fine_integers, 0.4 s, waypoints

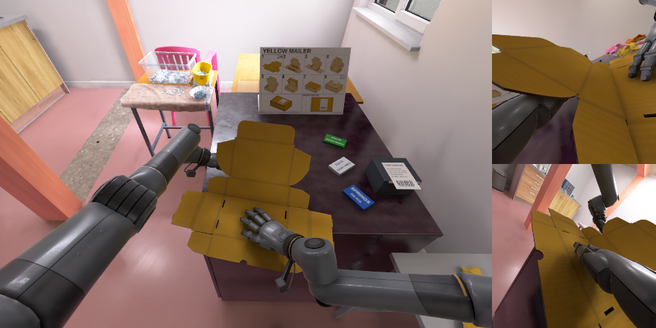R 415 -55 831, 16 13 -98, 79 58 20, 29, tips 58 103 74, 33 143 96, 6 155 97, -22 145 95. L 654 36 853, -12 -39 -91, -27 90 -34, 28, tips 56 -104 74, 33 -143 96, 6 -153 102, -22 -144 98. Base. Head 0 46. Camera 130 0 1476, 70 0 -72, 0 -100 0
41518,-5487,83056,13648,27172,2831,2907,5817,10307,7385,3333,14268,9585,560,15460,9729,-2202,14539,9482,65406,3556,85265,3665,-28897,5620,2784,5587,-10356,7380,3338,-14315,9587,560,-15265,10183,-2184,-14400,9752,0,0,0,4,8015

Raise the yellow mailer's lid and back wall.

41303,-5596,82493,13717,27447,2385,2576,5735,10329,7421,3336,13987,9969,560,14940,10429,-2212,14232,9835,61530,925,86611,3778,-26422,4772,2813,5820,-10376,7467,3325,-14313,9593,560,-15278,10167,-2186,-14397,9756,3,0,4,-1,8015
